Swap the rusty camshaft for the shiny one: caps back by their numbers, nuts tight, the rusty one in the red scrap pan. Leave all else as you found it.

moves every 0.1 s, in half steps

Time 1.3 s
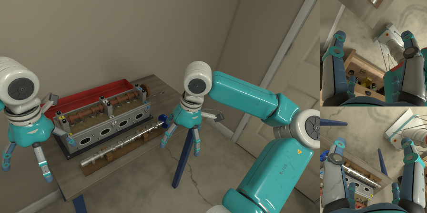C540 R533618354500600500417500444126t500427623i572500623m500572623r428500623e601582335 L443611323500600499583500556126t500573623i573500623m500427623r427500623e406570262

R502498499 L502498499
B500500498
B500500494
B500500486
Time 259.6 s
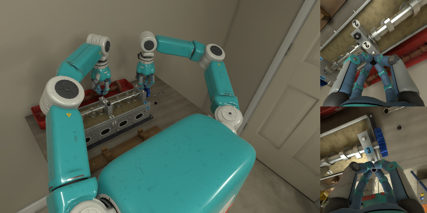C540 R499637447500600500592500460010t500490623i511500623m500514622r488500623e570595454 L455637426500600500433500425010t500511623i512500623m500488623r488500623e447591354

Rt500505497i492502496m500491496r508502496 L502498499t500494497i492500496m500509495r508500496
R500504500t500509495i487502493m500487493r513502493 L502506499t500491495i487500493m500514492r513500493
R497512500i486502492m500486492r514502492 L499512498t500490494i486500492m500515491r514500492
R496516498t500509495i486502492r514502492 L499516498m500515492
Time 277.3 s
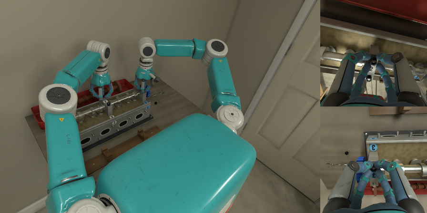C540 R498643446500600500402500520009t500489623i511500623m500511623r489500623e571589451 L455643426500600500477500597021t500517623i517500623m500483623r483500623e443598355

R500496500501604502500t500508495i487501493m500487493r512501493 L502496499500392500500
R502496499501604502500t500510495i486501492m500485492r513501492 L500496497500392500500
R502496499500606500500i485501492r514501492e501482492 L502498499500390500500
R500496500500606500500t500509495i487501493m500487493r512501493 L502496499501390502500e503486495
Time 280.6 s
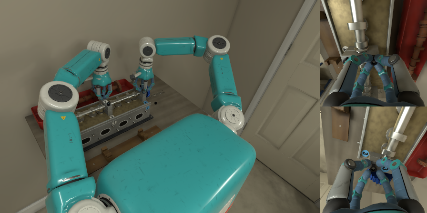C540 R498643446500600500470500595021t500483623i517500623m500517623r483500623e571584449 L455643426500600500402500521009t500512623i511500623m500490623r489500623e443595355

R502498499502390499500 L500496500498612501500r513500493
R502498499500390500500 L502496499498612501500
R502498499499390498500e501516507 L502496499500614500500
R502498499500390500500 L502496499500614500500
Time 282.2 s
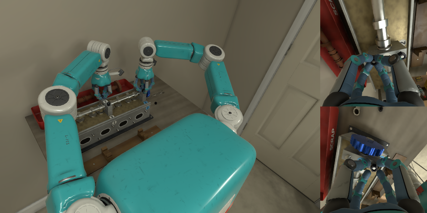C540 R498643447500600500542500409021t500483623i517500623m500517623r483500623e570596454 L455643427500600500592500460009t500511622i511500623m500489623r489500623e442600356

R502496496500390500500 L503496497500612500500
R503496497500390500500 L503496497500614500500
R502498499500390500500 L502498499498614501500
R500496497500396500500e497510503 L500498497498606501500
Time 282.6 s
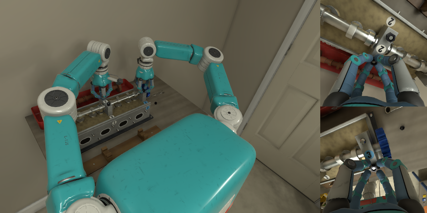C540 R498643446500600500595500468021t500483623i517500623m500517623r483500623e570599455 L455643427500600500532500405009t500511622i511500623m500490623r489500623e442601356

R502496499500434500500 L500496497500566500500
L500496497500524500500
R502498499
hold
Rt500503500i497500500m500496500r504500500 Lt500493496i488500494m501512493r510500495
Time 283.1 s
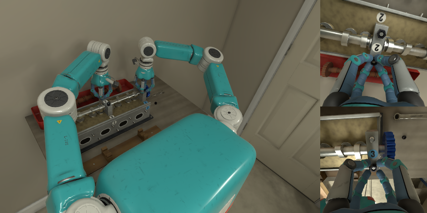C540 R498643446500600500599500487021t500483623i517500623m500517623r483500623e570599455 L455643427500600500513500401009t500511622i511500623m500489623r489500623e442601356

Rt500504500i496500500m500495500 L500496497500498500500t500498499i496500498m500504498r503500499
R503496497500504500500t500504500i496500500m500495500r505500500 L500496497500496500500t500501500i501500500m500499500r499500500
R503496497500506500500t500504500i495500500m500495500r505500500 L500496497500494500500t500502500i502500500m500498500r498500500
R500498497500508500500t500504500i495500500m500495500r505500500 L502498499500490500500t500503500i503500500m500497500r497500500
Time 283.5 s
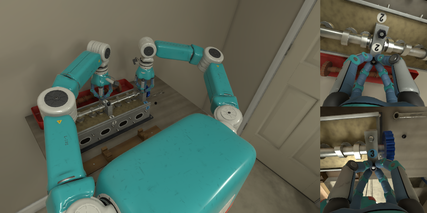C540 R499643446500600500599500485012t500487623i514500623m500513623r487500623e570599455 L455643426500600500516500401012t500513623i513500624m500487624r487500623e442601356

R500498497500524500500t500499500i497500500m500495500r500500499 L502498499500476500500t500504500i503500500m500497500r496500500
R502498499500546500500t500502499i496500498m500496498r504500498 L502498499500456500500t500502500r497500500
R502498499500574500500t500506497i490500495m500490494r510500495 L502496499500426500500t500501500i503500500m500497500
R499498498500598500500t500511495i486500492m500486491r515500492e502486496 L502496499500400500500t500501500
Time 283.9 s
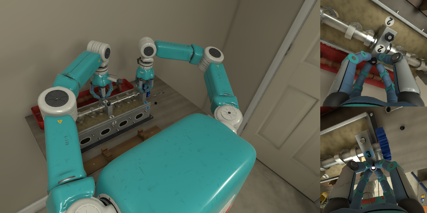C540 R499643446500600500588500453010t500488623i512500623m500511624r488500623e570599455 L455643426500600500548500412018t500516623i516500624m500485624r484500623e442601356

R499498498501610502500t500511495i486500492m500485491r515500492 L502496499503390500500r499500500
R502496499501612502500i486500492 L502498499503388500500
R502496499500612500500t500509495m500485491e502486496 L502496499502388499500
R502496499500612500500 L502496499500388500500
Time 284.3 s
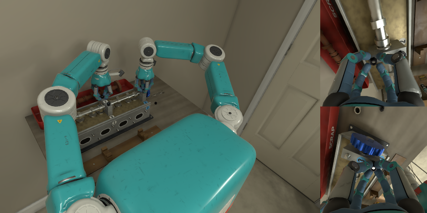C540 R498643446500600500526500403009t500489623i511500623m500511623r489500623e571596454 L455643426500600500597500475020t500517623i517500624m500483624r483500623e442600356

R502496499500614500500 L502496499500388500500
R502496499500614500500e500486494 L502498499500386500500
R502496499500612500500 L502498499502386499500
R502496499500612500500 L502496499503388500500
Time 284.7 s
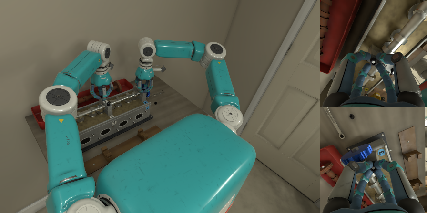C540 R498643446500600500446500416009t500489623i511500623m500511623r489500623e571593453 L455643426500600500583500555020t500517623i517500624m500483624r483500623e443600356

R502496499500612500500e500484494 L500496497500388500500
R502496499500612500500 L503498497500388500500
R502496499501614502500 L502498499500388500500
R502496499501614502500e502484493 L502496499500388500500
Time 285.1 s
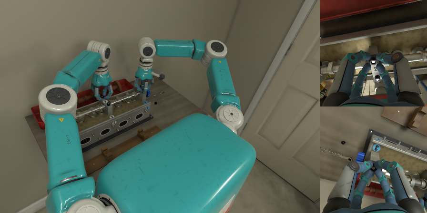C540 R498644446500600500401500484009t500489623i511500623m500511623r489500623e571590452 L455643426500600500515500599020t500517623i517500624m500483624r483500623e443599355

R500496497500612500500 L502496499500386500500
R502496496500612500500 L502496499501386502500
R502496496500612500500e502482493 L502498499501388502500
R500496497500612500500 L502496496502388499500
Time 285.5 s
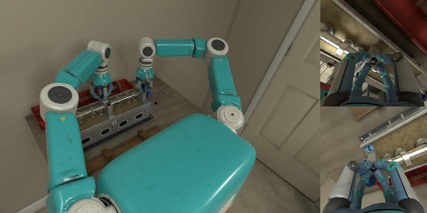C540 R498644446500600500422500562009t500489623i511500623m500511623r489500623e571586450 L455643427500600500437500577020t500517623i517500624m500483624r483500623e443597355

R500496497501612502500 L500496497502388499500
R500496497501614502500e502482490 L502498499500388500500
R500496497500614503500 L502496499500388500500
R500496497498612501500 L500496497500386500500
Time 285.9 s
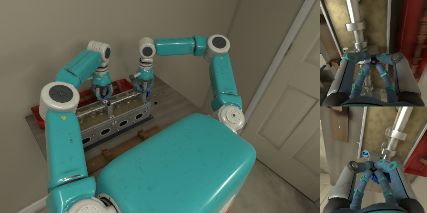C540 R498644447500600500494500600009t500489623i511500623m500511623r489500623e571583448 L455643426500600500400500506020t500517623i517500624m500483623r483500623e444596355

R500496497500612500500e499482490 L500496497500386500500
R500496497500612500500 L502498499501388502500
R500496497501612502500 L502496499503388500500e505484496
R500496497501604502500 L502496499502394499500
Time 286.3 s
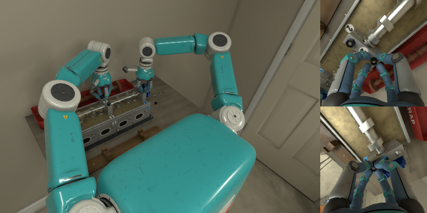C540 R499644447500600500570500572009t500489623i511500623m500511623r489500623e571579446 L455643426500600500429500429020t500517623i517500624m500483623r483500623e444594355

R500496497500566500500 L500496497500434500500
R500496497500526500500 L500498497500476500500
hold
hold
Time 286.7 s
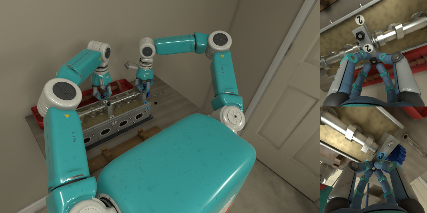C540 R499644447500600500588500547009t500489623i511500623m500511623r489500623e570578446 L455643426500600500453500412020t500517623i517500624m500483623r483500623e445593354

R500496497500496500500t500507496i490500495m500488494r510500495 L502496499500502500500t500497501i495500500m500505500r504500500
R500494497500494500500t500503498i496500498m500496498r504500498 L500496497500504500500t500496501i494500500m500506500r505500500
R500494497500494500500t500499500i501500500m500501500r499500500 L500496497500506500500t500495500r505500500
R500494497500490500500t500498500i502500500m500502500r498500500 L499496498500510500500t500494500i494500500m500506500r505500500
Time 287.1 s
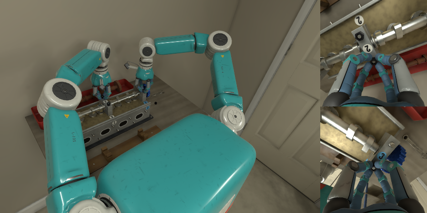C540 R498643446500600500587500550011t500488623i512500623m500512624r488500623e570578446 L455643426500600500451500413013t500513624i513500624m500487624r486500623e445593354

R500496497500476500500t500497500i503500500m500503500r497500500 L502498499500524500500t500494499i498500499m500502499r506500499
R502498499500458500500t500496500i503500499m500503499r496500499e501502502 L502498499500544500500t500498499i495500498m500504498r503500499
R502498499500428500500i503500499r497500500 L502498499500574500500t500495496i489500494m500510494r509500495
R502496499500404500500i502500500m500503500 L502498499500600500500t500493495i486500493m500514493r512500493
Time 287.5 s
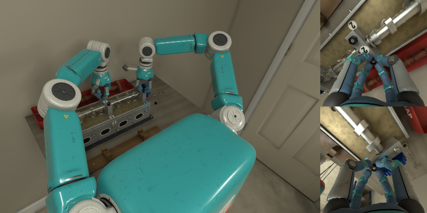C540 R498643446500600500566500575018t500484623i516500623m500515623r485500623e570579446 L455643426500600500425500434010t500512623i512500624m500488624r488500624e444594355

R503498500500394500500t500499500m500502500r498500500 L502498499500610500500i487500493m500512494
R503498500500390500500t500499500r499500500e502514509 L502498499500612500500r511500494
R502498499500390500500 L502496499500612503500
R500496497500390500500 L502496499500612503500
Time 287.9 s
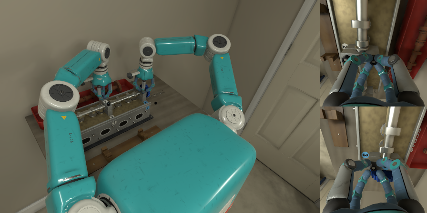C540 R498643446500600500492500600021t500483623i517500623m500517623r483500623e571583449 L455643426500600500401500510009t500511623i512500624m500489623r488500623e444595355

R502498499500390500500 L502498499500612500500
R502496499500390500500e500514506 L502498499500612500500
R502496499500390500500 L502496499500614500500
R502498499502390499500 L502496499498614501500
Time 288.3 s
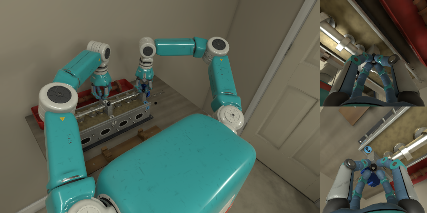C540 R498643446500600500422500562021t500483623i517500623m500517623r483500623e571587450 L455643426500600500441500581009t500511623i511500624m500489623r488500623e443597355

R502498499502390499500e498514507 L502498499498612501500
R500498497500390500500 L502498499500612500500
R502496499500390500500e500512506 L502498499500614500500
R502498499500390500500 L502498499500614500500
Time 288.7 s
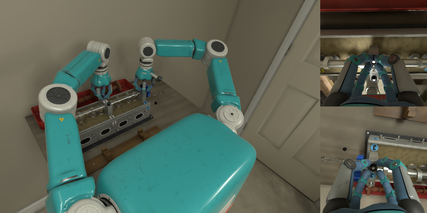C540 R498643446500600500401500486021t500483623i517500623m500517623r483500623e571590452 L455643426500600500520500598009t500511623i511500623m500489623r488500623e443598355

R502496499500390500500 L502496499500612500500
R502498499502390499500e498512504 L502498499500612500500
R502498499500390500500 L502498499498612501500
R502496499500390500500 L502496499500612500500
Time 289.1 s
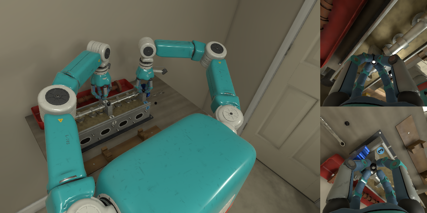C540 R498643446500600500443500418021t500483623i517500623m500517623r483500623e571593453 L455643426500600500586500551009t500511623i511500623m500489623r488500623e442599356

R502498499500390500500e498512504 L502498499500612500500
R500498497502390499500 L500498497500614500500
R502496499502390499500 L502498499498614501500
R503498500500390500500e500508503 L502498499498612501500
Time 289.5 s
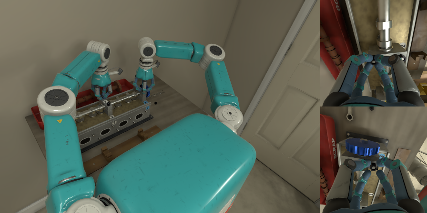C540 R498643446500600500520500402021t500483623i517500623m500517623r483500623e570596454 L455643426500600500595500470009t500511623i511500623m500489623r488500623e442600356

R502498499500390500500 L502498499500612500500t500492496i487500493m500512493r513500493
R500496497500390500500 L500498497500614500500t500491495i485500492m500514492r515500492
R500496497500390500500 L500498497498612501500t500493497i489500494m500510495r511500494
R502496499500398500500 L500498497498604501500i488500494m500511495r512500494
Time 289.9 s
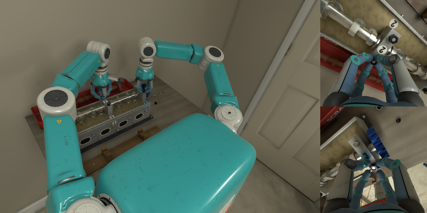C540 R498643446500600500585500448021t500483623i517500623m500517623r483500623e570598455 L455643427500600500542500409009t500511623i511500623m500490623r488500623e442601356

R502498499500436500500 L500498497500566500500t500491496i487501493m500512494r513501493
R502498499500476500500e499496498 L500498497500526500500t500490495i485501492m500514492r515501492
Lt500490494i484501491r515501491
Li484501491r515501491
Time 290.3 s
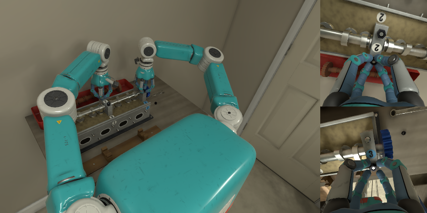C540 R498643446500600500597500474021t500483623i517500623m500517623r483500623e570599455 L455643426500600500513500401008t500511623i511500623m500489623r488500623e442601356

Rt500504500i496500500m500496500r503500500 Lt500493496i488501494m500511494r512501494
R500498497500502500500i495500500m500495500r504500500 L500496497500498500500t500498499i496500498m500504498r504500498
R500498497500504500500t500504500i495500500m500495500r504500500 L500496497500496500500t500501500i501500500m500499500r499500500
R500498497500506500500t500504500i495500500m500495500r504500500 L500496497500494500500t500502500i502500500m500498500r498500500
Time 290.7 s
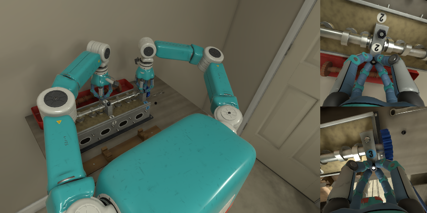C540 R498643446500600500596500472013t500487623i513500624m500513623r486500623e570599455 L455643426500600500515500401011t500512623i513500624m500488624r487500623e442601356

R502498499500508500500t500504500i499500500m500495500r504500500 L502496499500490500500t500503500i503500500m500497500r497500500
R502498499500520500500t500503500m500497500r503500500 L502496499500476500500t500504500i504500500m500496500r496500500
R502498499500540500500t500508495i485500492m500487492r513500493 L502496499500454500500t500504500i504500499m500495499
R502498499500568500500t500515490i475500484m500477484r522500485 L502496499500426500500m500497500
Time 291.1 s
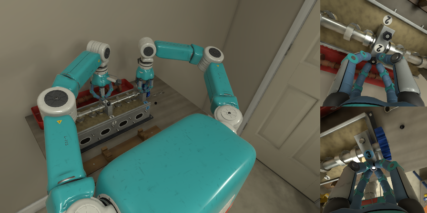C540 R498644446500600500588500452009t500489623i512500623m500511623r489500623e570599455 L455643426500600500540500408019t500517623i516500623m500484623r484500623e442601356

R502498499500592500500t500516489i474500482m500476482r523500483 L502498499500402500500m500498500
R502498499501602502500i475500483m500477484r522500484e502486496 L502498499500390500500
R502496499501604502500i476500484m500478485r522500485 L502496499501388502500
R502496499500606500500 L502496499501388502500
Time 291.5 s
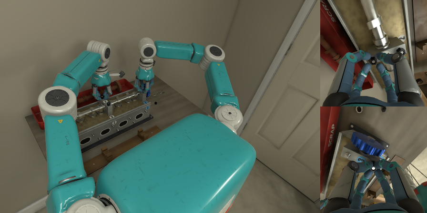C540 R498644446500600500531500405007t500489622i511500623m500510622r489500622e571596454 L455643426500600500594500465021t500517623i518500623m500483623r483500623e442601356

R502496499500606500500e499486496 L502496499502386499500
R502496499500606500500 L502496499502386499500i499500500
R502496499500606500500 L502496499500388500500
R502496499500606500500e500486494 L502498499500388500500
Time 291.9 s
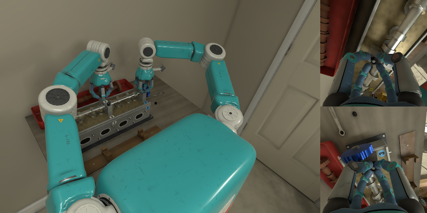C540 R498644446500600500455500411007t500489622i511500623m500510622r489500622e571594453 L455643426500600499589500546021t500517623i517500623m500483623r483500623e443600356

R503496497500606500500 L502498499501388502500
R503496497500606500500 L500496497501388502500
R503496497500604500500t500517489i475500483m500477483r523500484e503484495 L503496497502388499500
R503496497501604502500t500519487i473500480m500474480r526500481 L503496497502386499500
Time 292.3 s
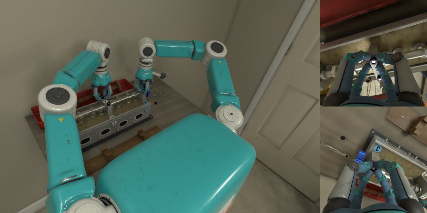C540 R498644446500600500405500468007t500489622i511500623m500510622r489500622e571591452 L455643426500600500525500597021t500517623i517500623m500483623r483500623e442599355

R502496496501606502500t500521486i470500477m500471477r528500478 L502496499500386500500
R502496496500606500500t500521485i469500476m500470476r530500477 L502496499500388500500
R502496496500604500500e499484493 L502496499501388502500
R502496496500606500500 L500496497501386502500
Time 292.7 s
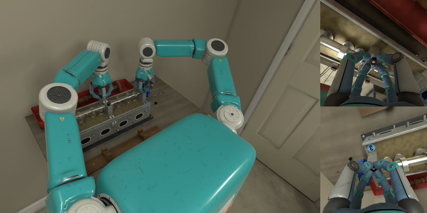C540 R498644446500600500410500545007t500490622i510500622m500510622r489500622e571588451 L455643426500600500445500583021t500517623i517500623m500483623r483500623e443597355

R502496496500606500500t500519487i472499479m500473479r527499480 L503496497502388499500
R502496496500604500500t500520486i471500478m500471477r528500478e502484493 L502498499502388499500
R502496496501604502500t500521485i469500476m500470475r529500477 L500498497500386500500
R502496496501596502500 L500496497500386500500
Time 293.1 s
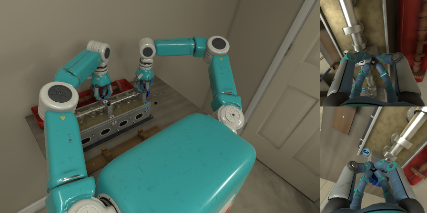C540 R498644446500600500467500594007t500490622i511500622m500510622r489500622e571585450 L455643426500600500401500515021t500517623i517500623m500483623r483500623e443596355

R502496496498584501500e499486493 L503496497500388500500
R502496496500566500500 L502496499502388499500
R502496496500552500500 L502496499502394499500
R502496496500546500500 L500496497500434500500
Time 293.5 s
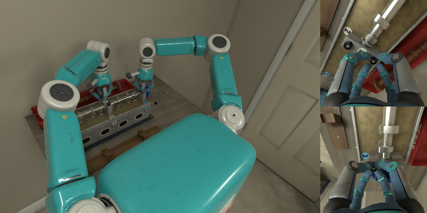C540 R498644446500600500514500599007t500490622i511500622m500510622r490500622e571583448 L455643426500600500419500441021t500517623i517500623m500483623r483500623e444595355

R502496496500546500500 L502496496500476500500
R502496496500546500500 L503496497
R502496496500546500500
R502496496500544500500
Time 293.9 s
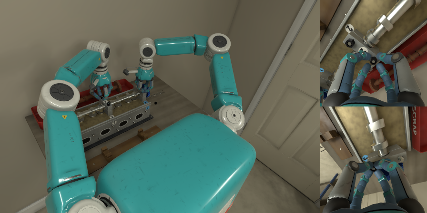C540 R499644446500600500546500589007t500490622i511500622m500510622r490500622e571582448 L455643426500600500422500438021t500517623i517500623m500483623r483500623e444594354

R500496497500544500500e498490494
R500496497500546500500
R502496496500544500500
R502496496500534500500
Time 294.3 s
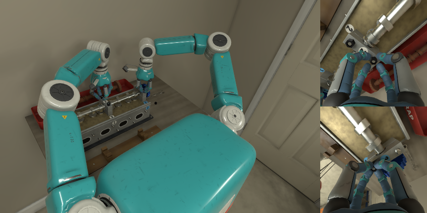C540 R499644446500600500571500570007t500490622i510500622m500510622r490500622e571580447 L455643426500600500422500438021t500517623i517500623m500483623r483500623e444594355

R502496496500522500500
R500496497500516500500
R502496499500496500500
hold
